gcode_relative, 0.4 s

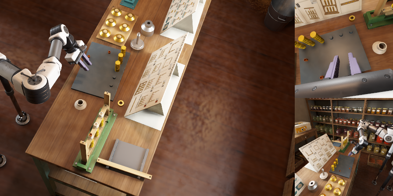R 620 220 920, 57 -1 -82, -1 -100 1, 25. Base. Camera 1050 -661 2404, -6 49 -87, 94 32 12

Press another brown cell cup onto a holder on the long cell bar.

G91 G1 X-32.8 Y89.6 Z-31.2 A0.4 B-0.1 C0.0 S25.4
